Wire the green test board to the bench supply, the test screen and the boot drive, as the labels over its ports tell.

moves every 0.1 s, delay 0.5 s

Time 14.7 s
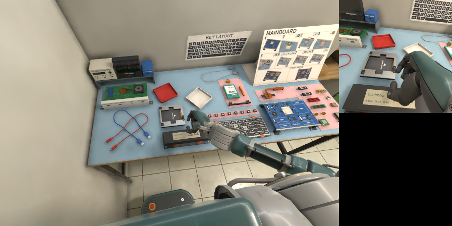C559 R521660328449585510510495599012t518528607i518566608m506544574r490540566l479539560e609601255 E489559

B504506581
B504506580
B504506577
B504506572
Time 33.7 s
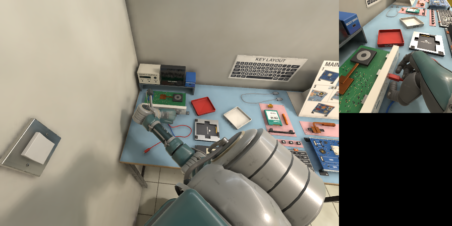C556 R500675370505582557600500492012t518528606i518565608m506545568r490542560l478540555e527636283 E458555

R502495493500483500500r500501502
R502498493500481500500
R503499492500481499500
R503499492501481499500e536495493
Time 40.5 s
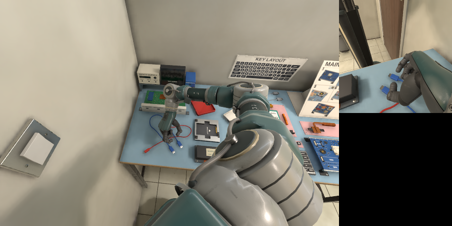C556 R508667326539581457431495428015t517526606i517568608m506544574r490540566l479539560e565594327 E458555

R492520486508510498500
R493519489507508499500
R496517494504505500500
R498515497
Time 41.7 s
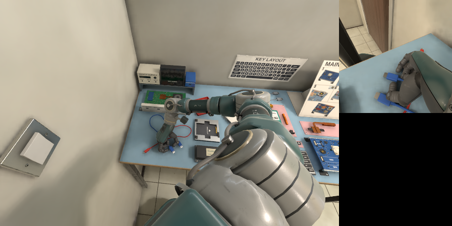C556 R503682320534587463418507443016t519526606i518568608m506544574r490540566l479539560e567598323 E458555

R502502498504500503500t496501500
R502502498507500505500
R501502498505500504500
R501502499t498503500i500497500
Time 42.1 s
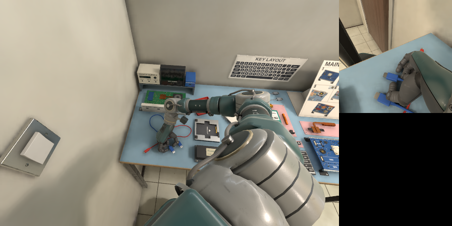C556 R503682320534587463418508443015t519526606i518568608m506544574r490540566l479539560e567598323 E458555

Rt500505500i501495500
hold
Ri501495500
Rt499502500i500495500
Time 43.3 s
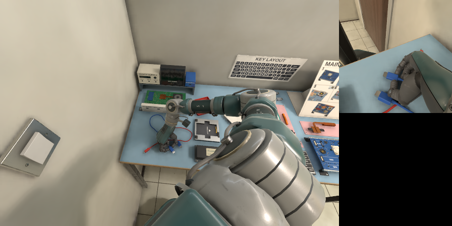C556 R503682320529591469418508444006t518531607i518560608m506544574r490540566l479539560e571596322 E458555

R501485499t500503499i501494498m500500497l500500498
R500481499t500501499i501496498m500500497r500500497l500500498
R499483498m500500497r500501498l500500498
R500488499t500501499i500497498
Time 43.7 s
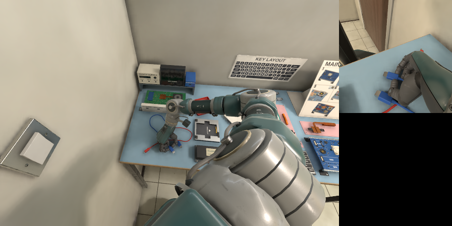C556 R503682320529591469418508444004t518533605i518560607m506544571r490540563l479540557e571596322 E458555

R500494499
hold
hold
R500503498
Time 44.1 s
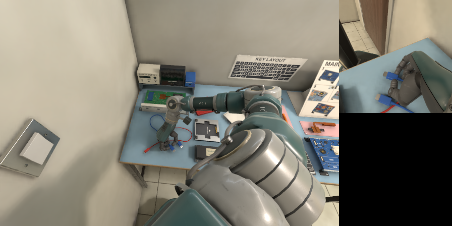C556 R503676319529591469418508444004t518533606i519560608m507544567r490540560l479540554e573593323 E458555

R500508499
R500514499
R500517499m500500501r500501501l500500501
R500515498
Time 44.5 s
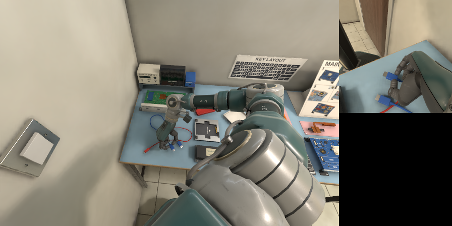C556 R503674319529590469418508444004t518533606i518560608m507544566r490541559l479540553e573591323 E458555

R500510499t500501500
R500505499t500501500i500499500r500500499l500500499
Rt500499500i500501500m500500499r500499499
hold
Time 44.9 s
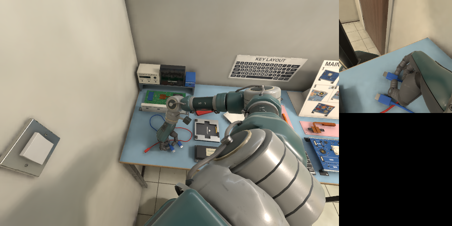C556 R503678319530590469418508444004t518533606i518560608m507544566r490541559l479540553e572593323 E458555

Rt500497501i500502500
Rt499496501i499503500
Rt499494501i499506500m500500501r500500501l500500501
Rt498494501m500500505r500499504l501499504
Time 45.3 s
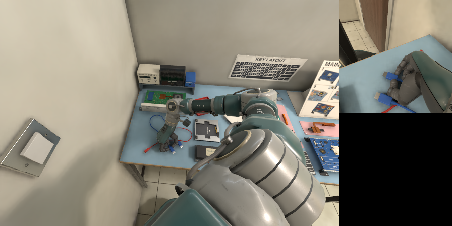C556 R503682320529590469418508444004t519533606i518560608m507544567r490542559l478540554e571596322 E458555

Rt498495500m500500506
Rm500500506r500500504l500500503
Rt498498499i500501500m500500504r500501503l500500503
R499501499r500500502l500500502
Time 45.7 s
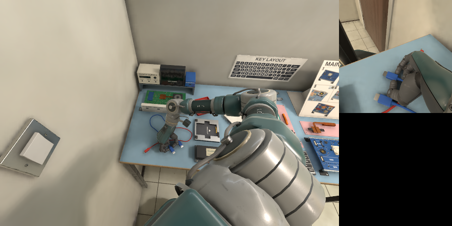C556 R503682319530590469418508444009t519530606i518563608m507544566r490541559l478540553e571596322 E458555

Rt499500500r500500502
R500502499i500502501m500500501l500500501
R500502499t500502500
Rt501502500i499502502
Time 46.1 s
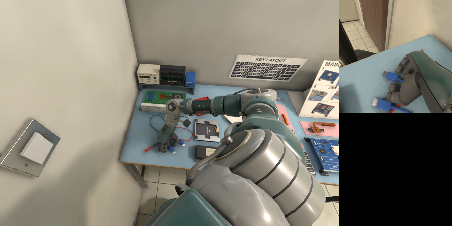C556 R503682319529590469418508444016t517524606i517566607m507544573r490540564l478540557e571596322 E458555

Rt501502500
hold
hold
R501502498i498503502
R502501496t500502500i499499502
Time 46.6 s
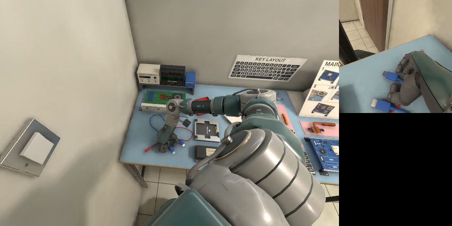C556 R503682320529591469418507444015t516525606i518566607m507544574r490540565l478539559e570596322 E458555

Rt500505500i500497501
Ri500496501
Rt500504500i500495500
Ri500496500
Rt500502500i500495500
Rt500499500i500498500
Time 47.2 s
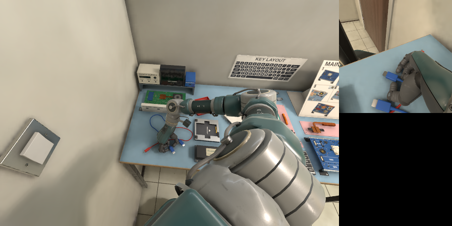C556 R503682319529591469418507444013t517527606i517566607m507544574r490540566l478539559e571596322 E458555

Rt500500499
Rt501502498i501497498m500500497r500500498l501500498
Rt501505497i501496498r500500497
Rm500500497l501500497
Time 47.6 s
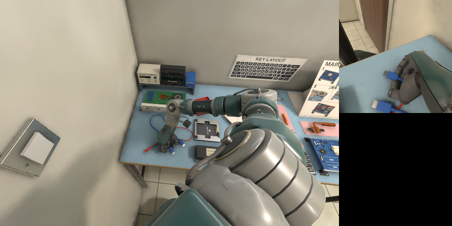C556 R503682319529591469418507444006t517532606i518561607m507544574r490540566l478539559e571596322 E458555

R501497498t500505499i501494499m500500497r500500497
R501492498i501494498m500500497r499500497l500500498
R500485498t500503499m500500497l500500498
R499481499t500502499i500497498m500500497r500500497l500500498
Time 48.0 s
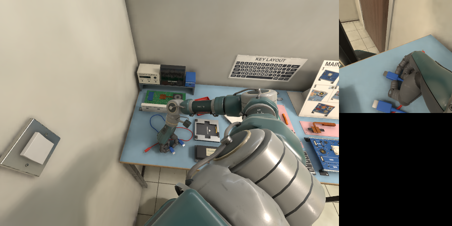C556 R503682319529591469418507444006t517531606i518560607m507544574r490540565l479539559e571596322 E458555

R499483499t500501500m500500497r500501498l500501498
R500487499
hold
Rt500501499m500500501
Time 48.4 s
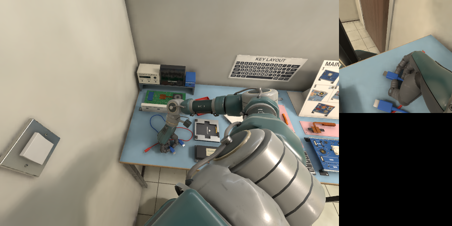C556 R504681319529590469418508444004t518533606i519560608m507544569r490540561l479539556e572595322 E458555

hold
hold
R499498500500497500500
R499496502500493500500
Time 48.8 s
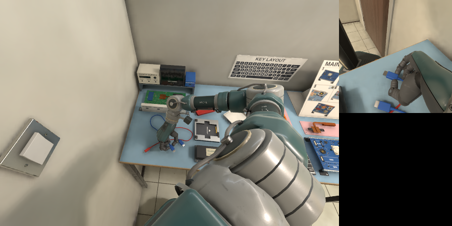C556 R504674319529591469418508444005t518533606i518560608m507544566r490541559l478540553e574591323 E458555

R499494504500489500500
R499492505500485500500
R499491507500482500500
R500491508500481501500
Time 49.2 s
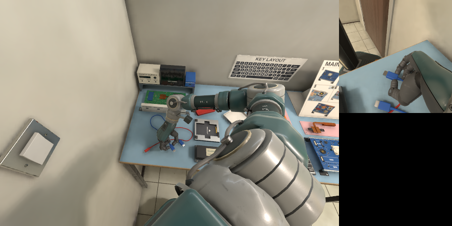C556 R504674319529590469418508444004t518533606i518560608m507544567r490541559l478540553e574591323 E458555

R500492507499480501500
R500492507499480500500
R499493508500481500500
R500494508500481500500
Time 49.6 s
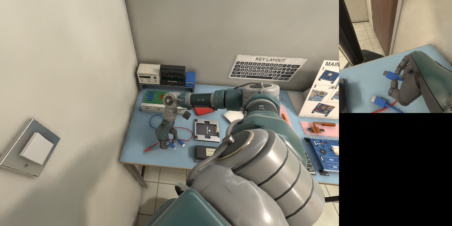C556 R503672321534590474427507432004t518533606i518560608m507544567r490541559l478540553e570592324 E458555

R500495507500480499500
R500495507500481499500
R499496507500481500500
R499497507499481500500
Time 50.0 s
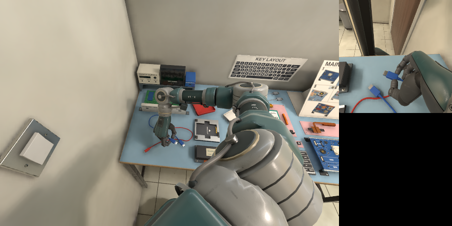C556 R504668325539591483450506414004t518533606i518560608m507544567r490541559l478540553e563594327 E458555

R499498507499480500500
R498498508500480500500e484497506
R497498507500481499500e483491509
R497499507500481499500e483488511
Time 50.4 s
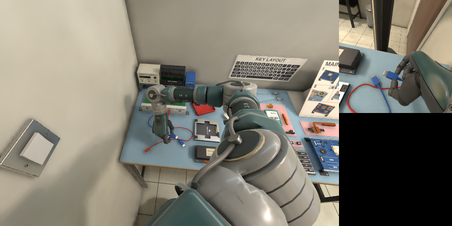C556 R504666329542591494476505403004t518533606i518560608m507544567r490541559l478540553e557595329 E458555

R497499507500481500500e485489510
R498499508500481500500e486488509
R498499508500481500500e486490507
R497500507500481500500e486490507
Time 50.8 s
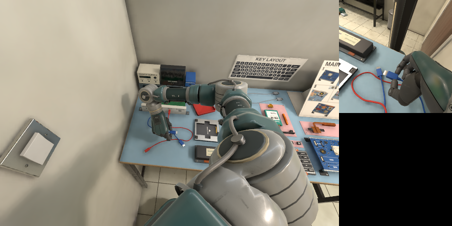C556 R503666334542591507508504400004t518533606i518560608m507544567r490541559l478540553e548594332 E458555

R497500507500480499500e487493505
R497500508500480499500e487492505
R496501508500481499500e488490505
R496501508500481500500e489493504
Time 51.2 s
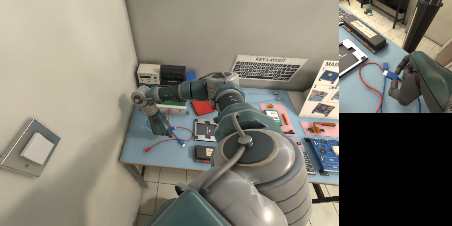C556 R502665338539591517532504405004t518533606i518560608m507544567r490541559l478540553e544591336 E458555

R495502508500481500500
R494502508500481499500
R491503509500481499500
R490504509500481500500
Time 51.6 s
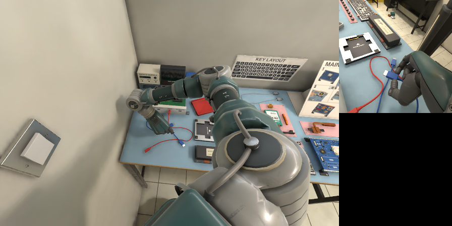C556 R501666343532590528561503421004t518533606i518560608m507544567r490541559l478540553e537586339 E458555

R489505509500481500500
R487505509500480499500
R485506510501480499500
R483507510501481500500
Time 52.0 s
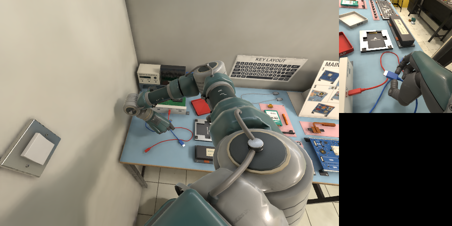C556 R498667347524590536581502441004t518533606i518560608m507544567r490541559l478540553e533585339 E458555

R484508511501483500500
R486509514500485499500
R490509517500489500500
R496507518501493500500
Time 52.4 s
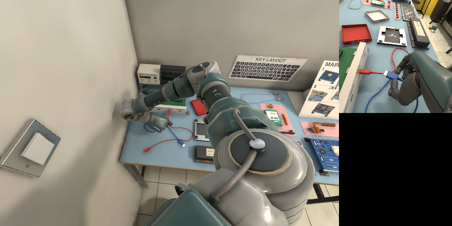C556 R492669352514590541594501467004t518533606i518560608m507544567r490541559l478540553e528585339 E458555

R499504514
R500502508
R500500503
hold
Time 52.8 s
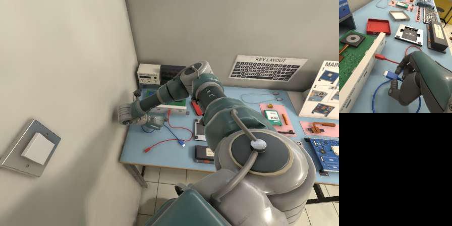C556 R486673357505590543599500488004t518533606i518560608m507544567r490541559l478540553e524586339 E458555

hold
R501499499
hold
R501499500
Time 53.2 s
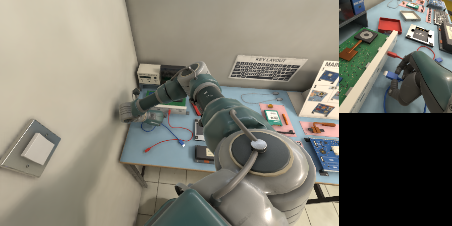C556 R485675363502590544600500494004t518533606i518560608m507544567r490541559l478540553e523586338 E458555

R501499502
R501499504501500500500
R501499504
R501499503501500499500
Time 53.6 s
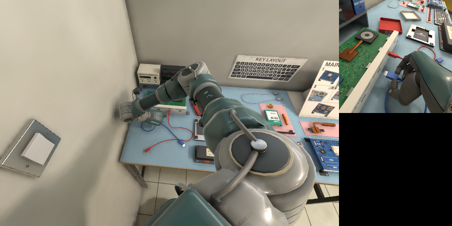C556 R485675364502590544600500494004t518533606i518560608m507544567r490541559l478540553e523586338 E458555

hold
hold
hold
R499499499500499500500
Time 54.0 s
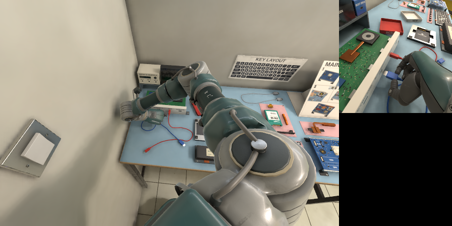C556 R485675366502590544600500494004t518533606i518560608m507544567r490541559l478540553e523586338 E458555

R499499501
R500499502
R500499503
R500499502
R500499501501500501500
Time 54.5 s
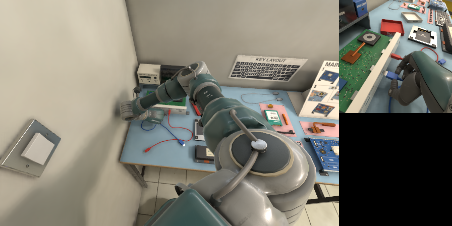C556 R486675366503589545600499494004t518533606i518560608m507544567r490541559l478540553e523586338 E458555

R501499501t499501500i501496498
Ri501495498m500500499r500501500
R500499500t499502499m500501498r500501499
Rt500503499i501494497r500501498l500501499
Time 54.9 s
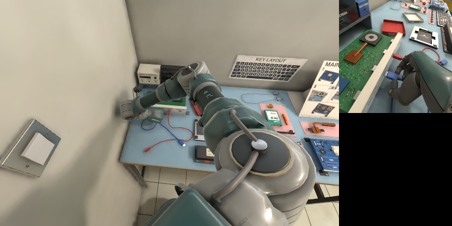C556 R485675368503589545600499495004t518533606i518560608m507544567r490541559l478540553e523586338 E458555

Rt501506497i502491495
Rt502514493i503484490r499500500
R500499500501500500500t503523486i505477483
R500500500t504525485i505476482m500500499r500501500
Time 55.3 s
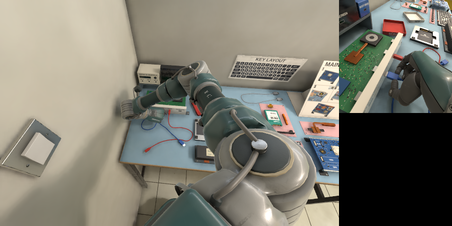C556 R485675368502589545600500495005t517533606i518560608m507544566r490542559l479540553e523585339 E458555

R499500500502500500500t503526484i504475481r500501499l500500499
R499500500502500500500i505475481m500500498r500501498
R500500500502500500500
R500500500502500500500t504525483
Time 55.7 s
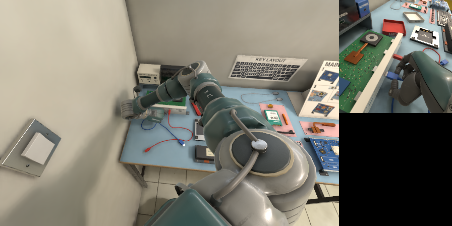C556 R486675368502589546600500495004t517533606i520560608m507545565r490542558l478541552e523585339 E458555

R500500500502501500500
R500500502502502500500
R500499504501502500500
R500499505501502500500
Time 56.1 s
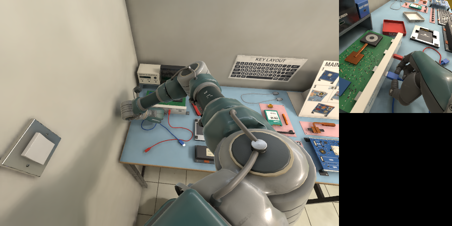C556 R485675368502588547600501495004t517534607i519560608m507545563r490543557l478541552e523586339 E458555

R500498506500503500500
R500498507
R500499507
R500499504501501501500
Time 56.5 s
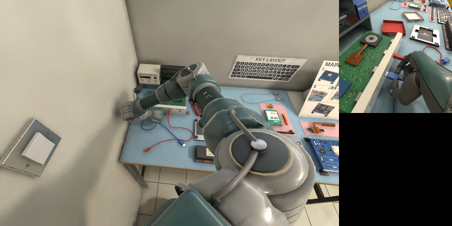C556 R485675369503587549600501493004t516534607i518560608m507545563r490543556l478541551e522586339 E458555

hold
hold
R500499502
R500499500
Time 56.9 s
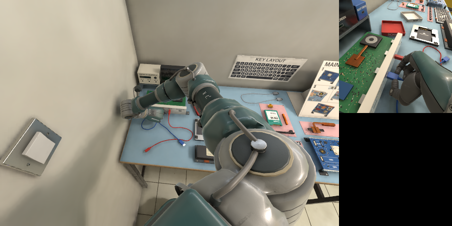C556 R486675370504587549600501490004t516534606i518560608m507545563r490543556l478541551e521586339 E458555

R500499499
R500499498
hold
R500499498t505523485i505476481l500501499
Rt504519489i504479485m500501499r500501499
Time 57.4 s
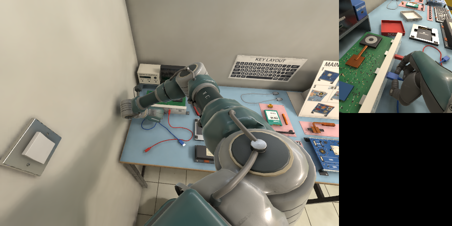C556 R485675370504587550599501489004t516534607i518560608m507545563r490543556l478541551e522586338 E458555

Rt504515492i504482488m500501498r500501498l500501498
Rt503511494i502486491
Rt503513493i503485490l501500500
R500499498m500500501r500500501
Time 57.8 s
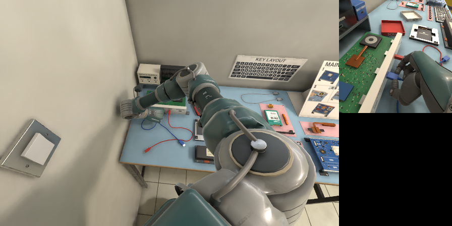C556 R486675370504587550599501489004t516534607i519560608m507545563r490543556l478541551e522586338 E458555

Rt502516492i501483488
Rt502512495i502487492
Rt502515493i503484490
Rt502512494i503487491
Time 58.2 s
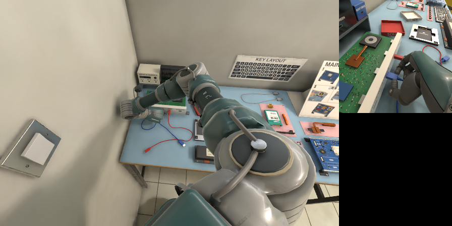C556 R486675369504587550599501489005t518533607i520559608m507546561r490544554l477543549e522586338 E458555

Rt502515492i503485490
Rt501508496i501492495
R501499499t499500500i499500500
Rt499499500i498501500
Rt500498500i499502500
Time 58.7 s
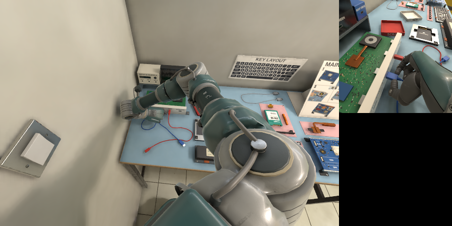C556 R486675369504587550599501489005t518533607i519559608m507546562r490544555l478542550e522586338 E458555

Rt500497501i499502500
Rt500497500i500503500
Rt499495500i499506500m500499504r500498504l500500502
Rt500497499m500499506r500499504l501498505
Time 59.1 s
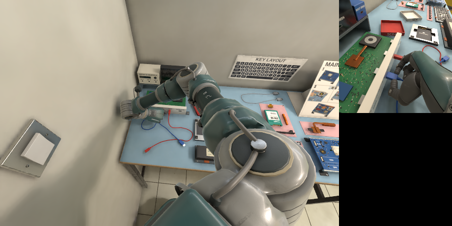C556 R486675369504587550599502489005t518533607i519560608m507546562r490544555l478542550e522586338 E458555

R500495498r500497507l501497506
R500489496t500499500m500500506r500499504l500498503
R501482493500501500500t500499500m500500505r500500503l501498503
R504477490500504499500m500499505r500500502l501499503
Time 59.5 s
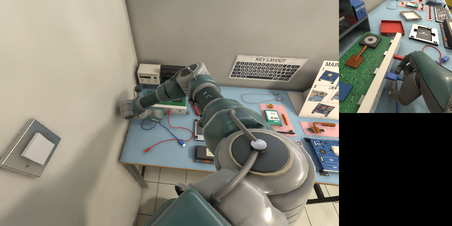C556 R486675369504587550599502489011t517529607i518564608m507545563r490543556l478542551e522586338 E458555

R509479489500509499500m500499504r500500502
R515487489500514499500r500500502l500500502
R519495488500517500500r500500502
R521499488500518500500
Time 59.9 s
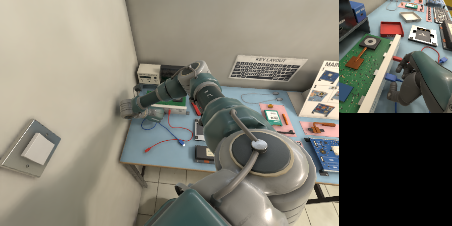C556 R486672369504587550599502489015t517526607i517567608m507545570r490541562l478540556e523585339 E458555

R520500489499519499500r500499501
R518500489499519499500
R515500489500519499500
R514500489500519499500e505500500
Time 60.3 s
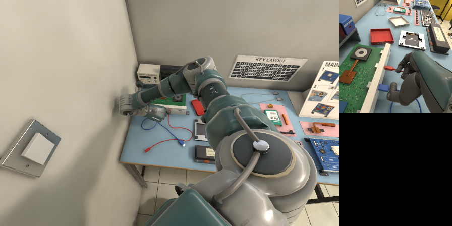C556 R491665364512587548597501474015t517526607i517567608m507543574r490541565l479539559e527582340 E458555

R513500490500519500500e503496502
R511499490500518500500e503495502
R510499490499518499500
R509500490499519499500
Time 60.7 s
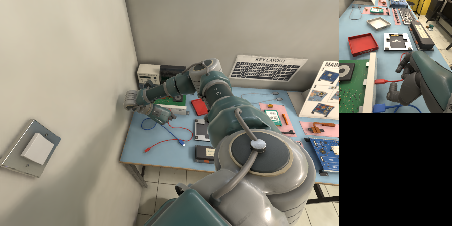C556 R500665360525587543586500449015t517526607i517567608m507543574r490540566l479539559e531584340 E458555

R509500491500519500500
R508500491500519500500
R508499491500518500500
R507500491499518500500
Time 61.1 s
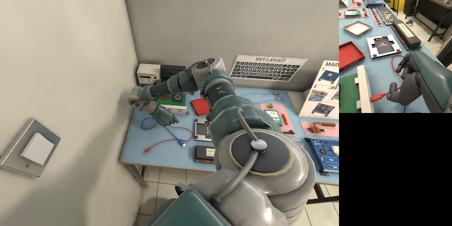C556 R505665356537586534569499428015t517526607i517567608m507543574r490540566l479539559e533582340 E458555

R507500491499519499500
R507500491500519499500
R507499491500518500500
R508500491499518500500
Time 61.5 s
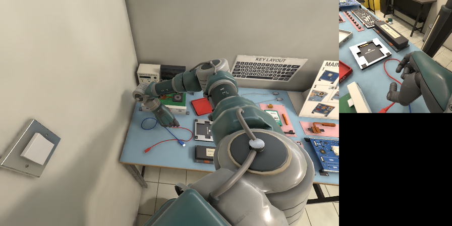C556 R509666352545586522546498411015t517526607i517567608m507543574r490540566l479539559e537583339 E458555

R507500491499519500500
R506500491500519500500
R506499491500518500500
R506499491499518500500
